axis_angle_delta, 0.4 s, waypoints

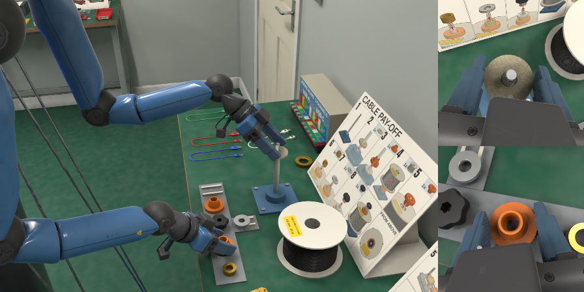R 419 -69 826, 66 26 -70, 36 -93 0, 52. L 595 94 978, 63 -34 -70, -47 -88 0, 56. Base. Camera 325 -858 1630, 10 83 -54, 99 -14 -4

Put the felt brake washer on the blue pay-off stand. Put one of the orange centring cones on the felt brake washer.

right position: 0.0 0.0 0.0; rotation: 0.94 0.34 0.05 0.1; gripper: 4.2
left position: -0.2 0.1 -7.5; rotation: -0.20 0.94 -0.27 0.4; gripper: 4.7
base: 0.0 0.0 0.0
